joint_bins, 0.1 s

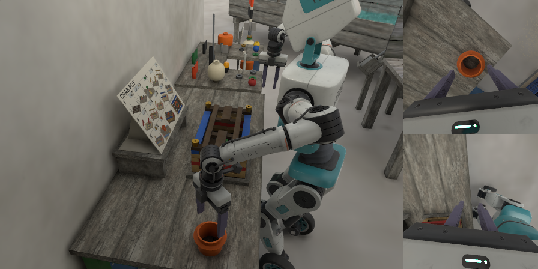R joints 150 45 -123 135 -52 75 154, 280 -175 228, 0 0 -100, -99 -14 0, 44. L joints 49 131 -74 99 114 -70 -146, 143 655 133, 0 0 -100, -91 41 0, 101. Torso joints 313. Base. Camera -157 1178 900, 43 -69 -58, -85 -53 -1

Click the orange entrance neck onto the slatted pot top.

128 128 128 128 128 128 128 88 128 127 127 128 128 129 128 201 128 128 128 128
